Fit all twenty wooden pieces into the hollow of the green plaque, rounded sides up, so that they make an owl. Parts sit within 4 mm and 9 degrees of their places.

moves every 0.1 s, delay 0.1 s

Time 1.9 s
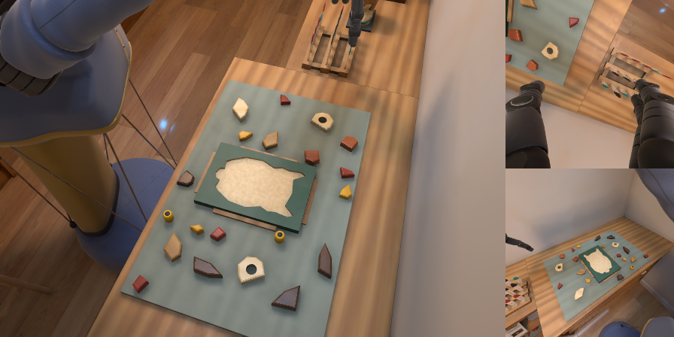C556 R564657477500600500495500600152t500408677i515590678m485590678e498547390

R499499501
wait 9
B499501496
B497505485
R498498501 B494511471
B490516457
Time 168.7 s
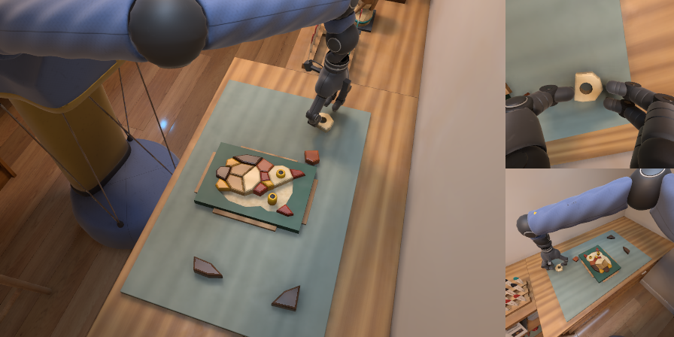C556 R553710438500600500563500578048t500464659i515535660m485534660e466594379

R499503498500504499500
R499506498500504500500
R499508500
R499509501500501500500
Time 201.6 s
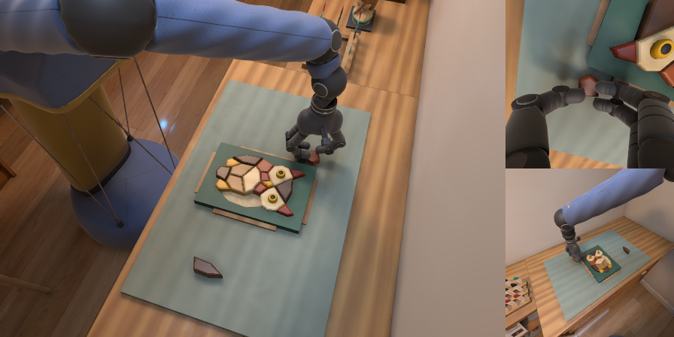C556 R542712405500600500400500498016t500480657i515519658m485518658e452576363

Rt500493501i500507501m500507501
Rt500491501i500508500m500508500
Rm500507500
Rt500496500
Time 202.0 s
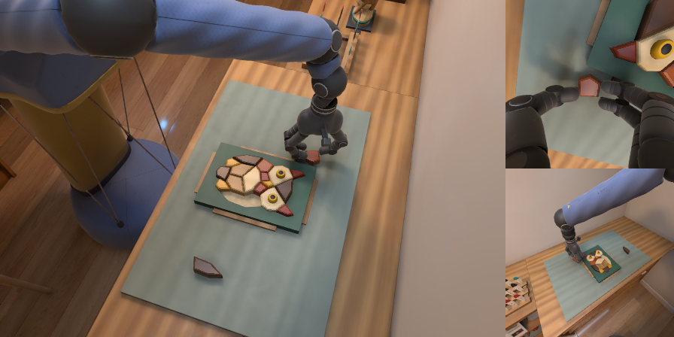C556 R542713405500600500400500498034t500471659i515527660m485527660e452576363

hold
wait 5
R500499501500501500500
R500500501500502500500
R500502501
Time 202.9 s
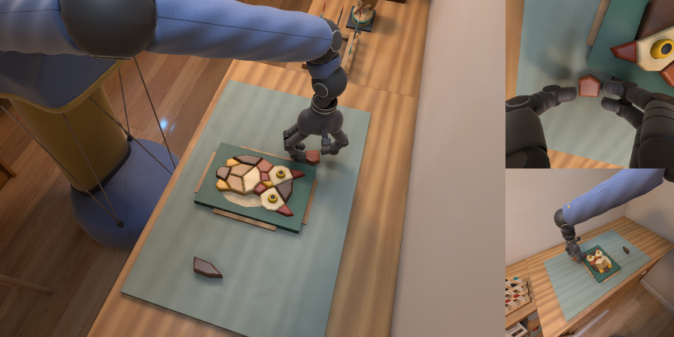C556 R542713405500600500400500499039t500468659i515530660m485530660e452577363

R500504501
R500504501
R500503501
R499502502
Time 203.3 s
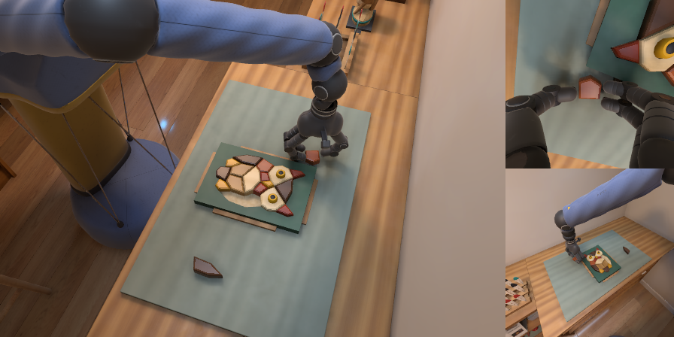C556 R543714405500600500400500500039t500468659i515530660m485530660e452578363

R499501502
hold
hold
Rt500507500i500496500m500496500
Ri500495500m500495500
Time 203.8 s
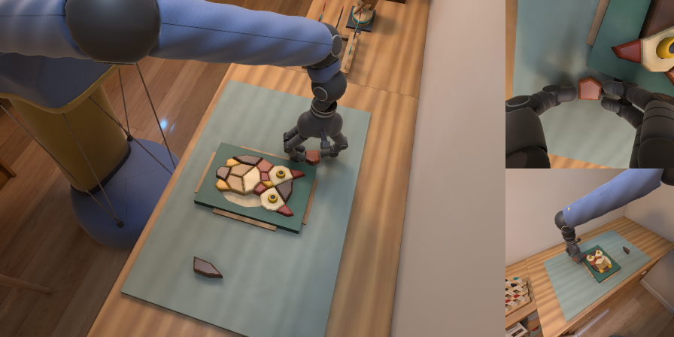C556 R543715405500600500400500500039t500468659i515530660m485530660e453579363

R500499501500501499500m500495500
Rt500499500i500501500m500499500
R499497501t500503497i500497498m500497498
R499495501t500508495i500493497m500493497
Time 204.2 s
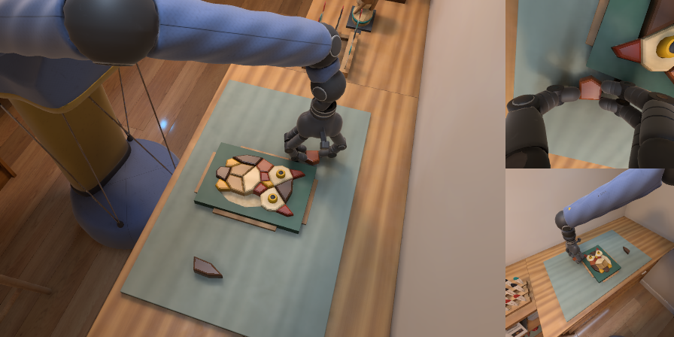C556 R543715405501600500400501501031t500473659i515527660m485526660e452579362

R499492501t500512494i500490496m500490496
R499491501t500511495
hold
R500497502i500491497m500491496
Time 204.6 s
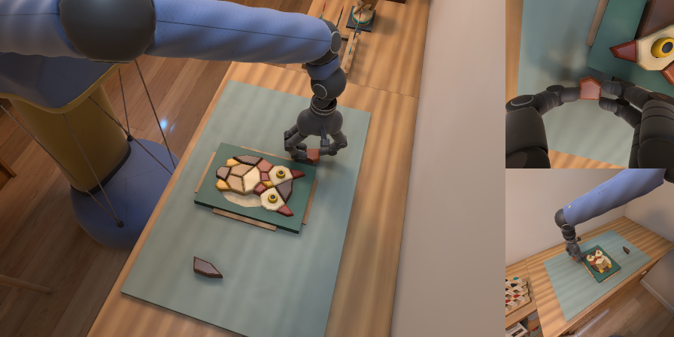C556 R542713405501600500400501501030t500473659i515526659m485526660e451577362

Rt500510495m500492497
Ri500492497
R499498501t500509495m500493497
R499494501t500509496i500493498
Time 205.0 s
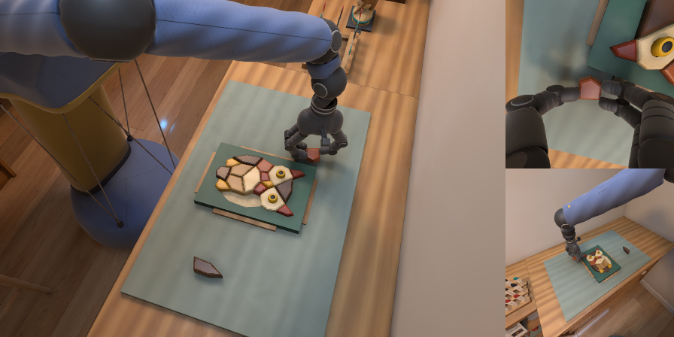C556 R543712405501600500400501501030t500473659i515526660m485526660e452577362

R500490501t500508496
R499484500499502501500
R497481498499506501500
R494482496500513500500
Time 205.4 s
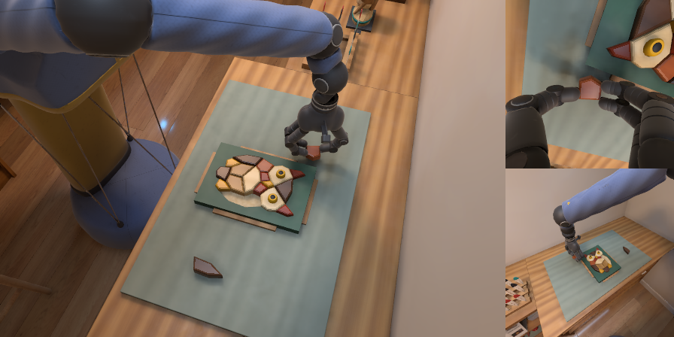C556 R542708404500600500400500503030t500473659i515526660m485526660e451575362

R489487492500521500500
R485493488500530500500e490506480
R482497485500538500500i500494498m500494498e488510476
R480499485500543500500e487514473
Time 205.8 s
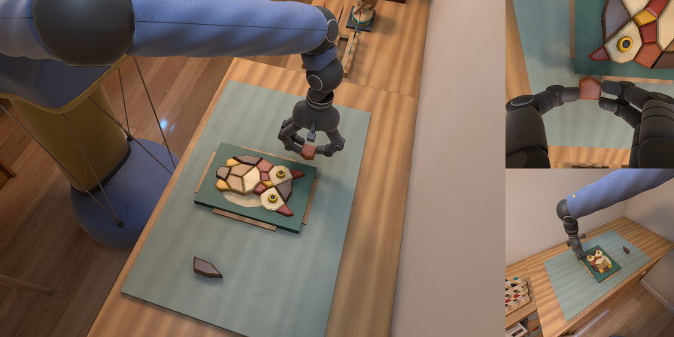C556 R537704400500600500407500537030t500473659i515526660m485526660e446574356

R479499483499545501500e486516472
R479498483500546501500e485516472
R479499483500545500500e484516473
R479499482500546500500e483515474
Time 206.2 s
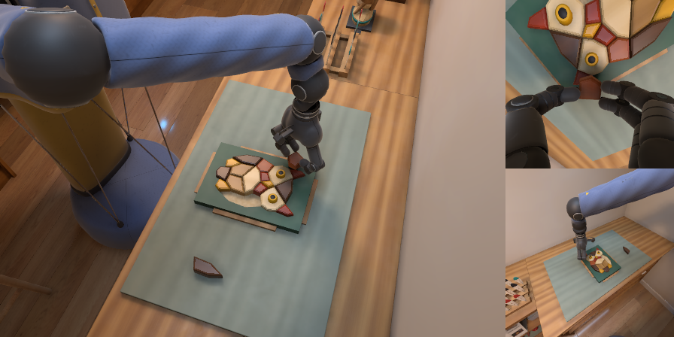C556 R529704393500600500449500586030t500473659i515526660m485526660e439579344

R479498483500546501500e483514476
R479499483500546501500e483514477
R478499483499545501500
R478499482499546500500e481502482
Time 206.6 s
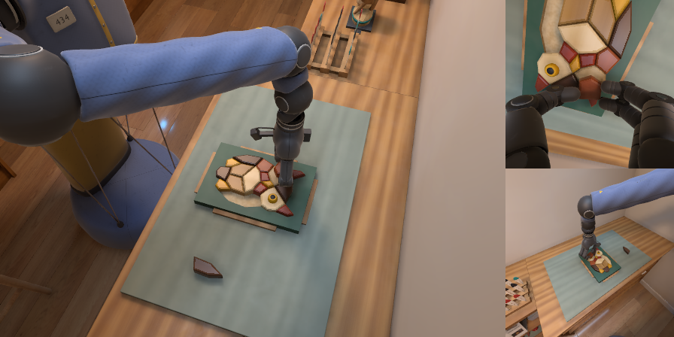C556 R520704385500600500513500599030t500473659i515526660m485526660e431584333

R479499482500546500500e481497485
R479498483500545500500e480502483
R479499482500545501500e480509481
R479500483500545501500e481498487
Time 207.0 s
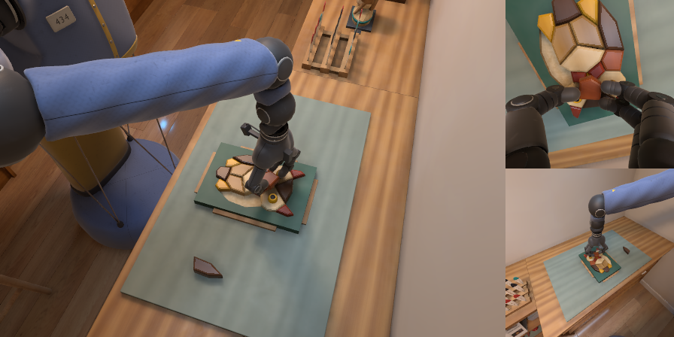C556 R511704377501600500571500571030t500473659i515526660m485526660e422584326

R480501484500543501500e482497488
R483501487499537501500e484504487
R486502489500530500500e486510487
R491502493500520500500
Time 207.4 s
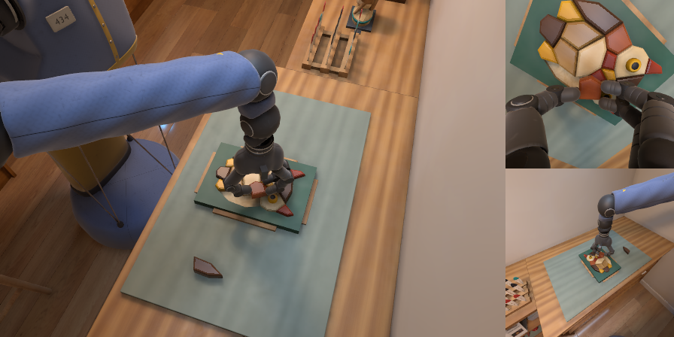C556 R504705370500600500598500520030t500473659i515526660m485526660e414585320

R494501496500512500500
hold
R499499501499502500500
hold
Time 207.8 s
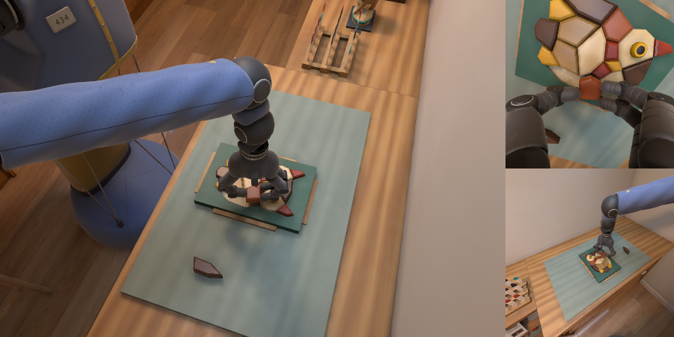C556 R502706368500600500600500504030t500473659i515526660m485526660e411587317

hold
R499499501
R499500501t500507497
R499501501500499500500
R499503502
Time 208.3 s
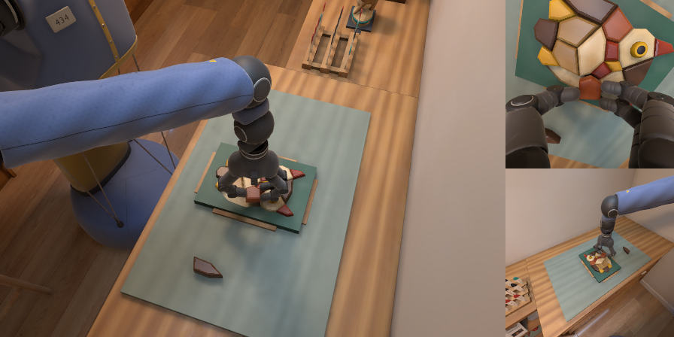C556 R501706368500600500600500504030t500473659i515526660m485526660e411587317

R499504502
R500505501
R500504501
R500504501
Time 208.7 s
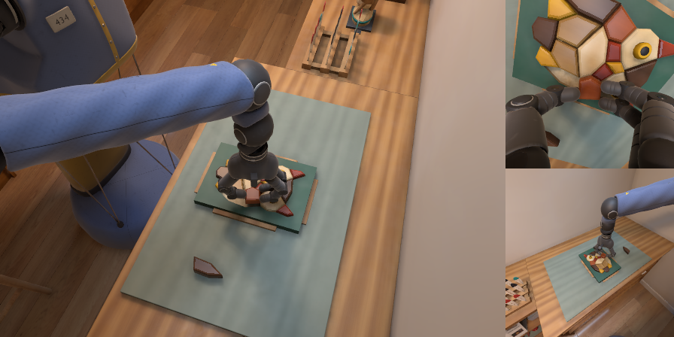C556 R501708368500600500600500505030t500473659i515526660m485526660e412588317

R499504501
R499503501
hold
hold
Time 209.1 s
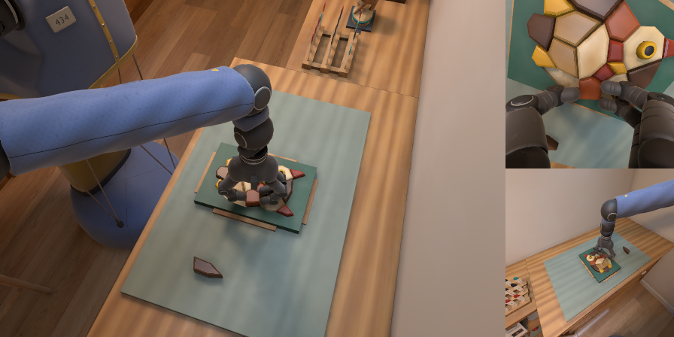C556 R501710368500600500600500505030t500473659i515526660m485526660e412589317

Rt500506497m500495498
Rt500503499i500497499m500498499
Rt500499500i500501500m500501500
Rt500498500i500502500m500502500
hold
Rt500498500i500501500
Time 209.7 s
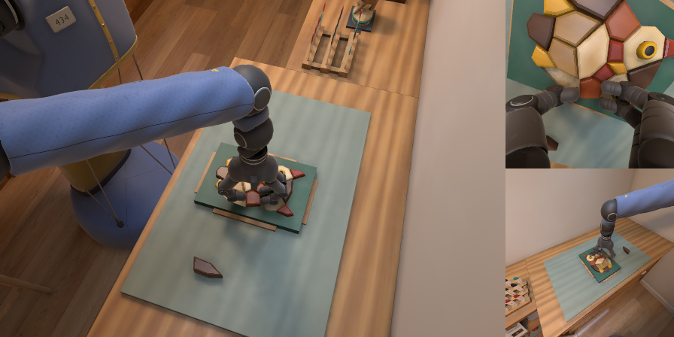C556 R501710368500600500600500505032t500472659i515527660m485527660e412590317

hold
R500497501
R500494501
R498492499500499500500
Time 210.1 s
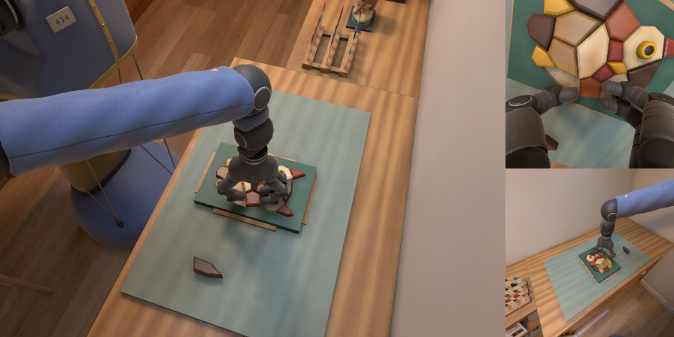C556 R501710368500600500600500505034t500471659i515528660m485528660e412589317

R496492497500497500500
R492493490500492500500
R487494483500485500500e483495492
R480495473500478500500e474495487
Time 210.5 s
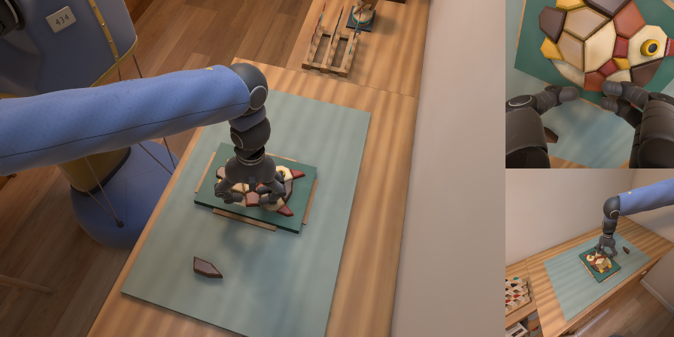C556 R499707364500600500599500513034t500471659i515528660m485528660e409588316

R474497464500472500500e466494484
R471498458500467500500e461496482
R469499456500465500500e460498483
R469500456500465500500e460499484
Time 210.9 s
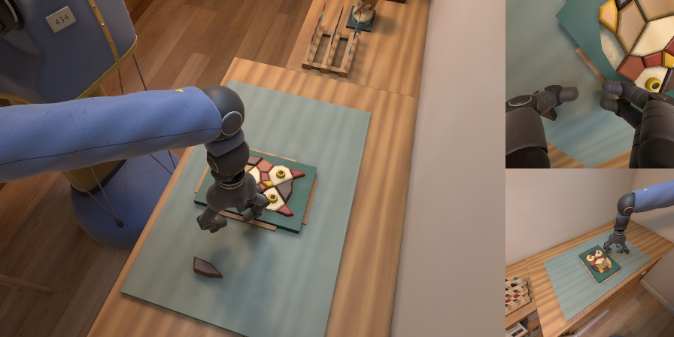C556 R489707349501600500585499553034t500471659i515528660m485528660e396585309

R469502457500465501500e462500486
R472503462500469501500e467502488
R477505469499474500500e474503491
R484504478499482500500
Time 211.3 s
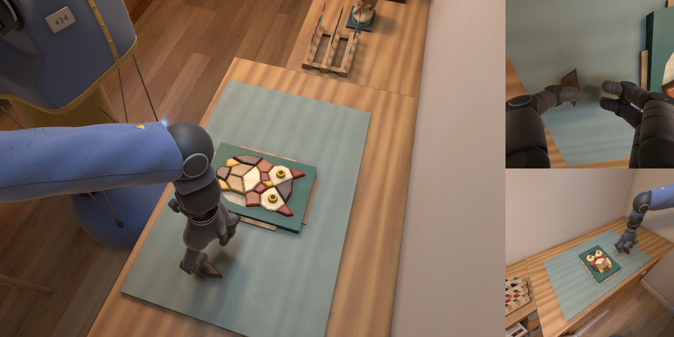C556 R476708331500600501552499585034t500471659i515528660m485528660e379585303

R490503487499489500500
R495502494499494501500
hold
hold
